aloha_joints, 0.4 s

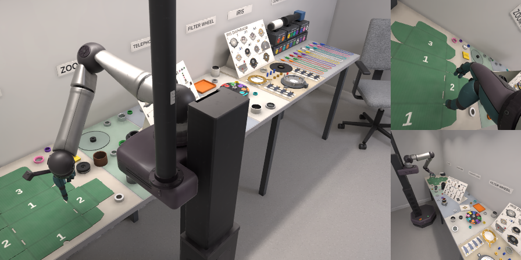R joints -7 83 47 110 58 -78 -30, 397 241 124, -1 -1 -100, 93 -36 0, 70, tips 15 4 124, 24 89 125, 6 90 125, -10 40 66, -22 40 59. Torso joints 910. Base. Camera -576 628 1056, 55 -61 -57, -73 -68 3
[-0.115, 1.447, 0.825, 1.923, 1.006, -1.368, -0.532, 0.73, 0.015, 0.004, 0.124, 0.024, 0.089, 0.125, 0.006, 0.090, 0.125, -0.010, 0.040, 0.066, -0.022, 0.040, 0.059, 0.910, 0.000, 0.000, 0.000]

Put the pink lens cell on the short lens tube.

[-0.114, 1.447, 0.825, 1.924, 1.005, -1.367, -0.531, 0.73, 0.015, 0.003, 0.124, 0.024, 0.090, 0.125, 0.006, 0.090, 0.125, -0.010, 0.040, 0.066, -0.022, 0.040, 0.059, 0.910, 0.002, 0.036, 0.000]
